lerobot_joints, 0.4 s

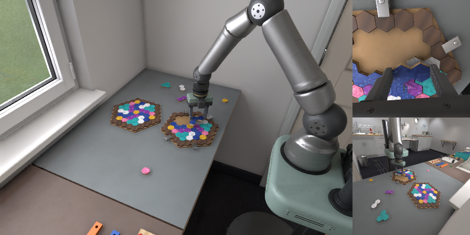R joints 20 39 -1 112 1 29 36, 486 -165 52, 0 0 -100, -84 -54 0, 59. Torso joints 530. Base. Camera 241 708 748, 30 -73 -62, -92 -40 3
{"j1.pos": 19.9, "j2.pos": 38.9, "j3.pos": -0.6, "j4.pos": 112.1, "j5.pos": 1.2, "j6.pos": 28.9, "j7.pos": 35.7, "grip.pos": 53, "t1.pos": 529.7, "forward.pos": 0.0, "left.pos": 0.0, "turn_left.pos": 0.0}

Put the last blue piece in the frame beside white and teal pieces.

{"j1.pos": 22.0, "j2.pos": 42.0, "j3.pos": -1.2, "j4.pos": 108.2, "j5.pos": 2.1, "j6.pos": 29.8, "j7.pos": 35.3, "grip.pos": 45, "t1.pos": 529.7, "forward.pos": -0.1, "left.pos": 0.0, "turn_left.pos": 0.0}
